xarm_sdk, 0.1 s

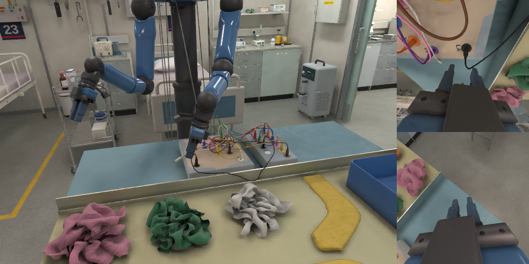R 432 -531 254, 45 -40 -80, -66 -75 0, 21. L 564 -105 108, -7 -32 -94, 98 -21 0, 40. Base. Camera 1483 -239 630, -89 17 -42, 20 98 -3
right.set_servo_cartesian([432.5, -530.7, 253.7, 179.8, -36.9, -41.6])
right.set_gripper_position(189)
left.set_servo_cartesian([563.9, -105.3, 108.1, -179.8, 19.4, 77.7])
left.set_gripper_position(361)
base.move(0.0, 0.0, 0.0)

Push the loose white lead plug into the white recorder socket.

right.set_servo_cartesian([432.3, -530.4, 254.0, 179.8, -36.9, -41.6])
left.set_servo_cartesian([563.0, -105.1, 106.9, -180.0, 20.1, 77.2])
base.move(0.1, 0.0, 0.0)
